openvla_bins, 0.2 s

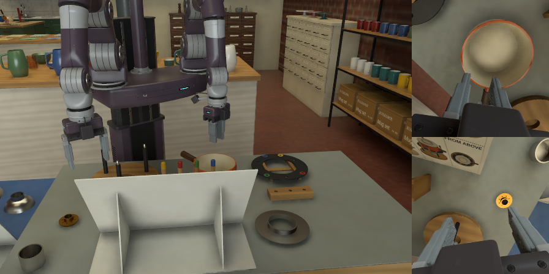R -325 62 951, 2 92 40, -85 22 -48, 84. L 39 1 1240, 1 92 39, -64 30 -70, 31. Base. Camera 645, -1 -92 -38

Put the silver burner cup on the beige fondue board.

109 156 112 127 135 131 228 128 128 128 128 128 128 84 128 128 128
